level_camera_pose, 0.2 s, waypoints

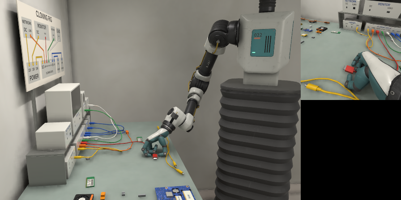R 19 473 984, 2 86 -52, -100 0 -3, 17, tips 17 25 106, 17 70 108, 6 43 74, -10 40 66, -21 39 59. Base. Camera 470, 0 21 98, 100 0 0
R505618496502586448400500497017t500500500i500500500m500500500r500500500l500500500 B500500500

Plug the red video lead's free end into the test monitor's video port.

R504618496502586449400500496010t501505500i501495500
